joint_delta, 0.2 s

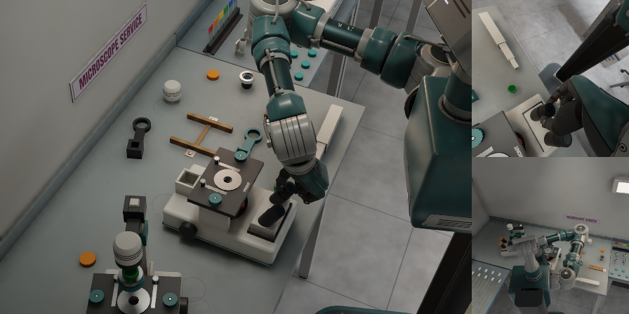R joints 94 23 -95 128 107 -96 -83, 311 -35 138, 40 -14 -91, -90 -23 -36, 12, tips 15 28 124, 16 65 125, 7 45 63, -10 42 56, -22 42 51. Torso joints 637. Base. Camera 385 862 1186, 3 -68 -73, -99 -9 5

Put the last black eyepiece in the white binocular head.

R496502497497493501495488t501516495i501485495m500499501r500500500l500500500 B500500500
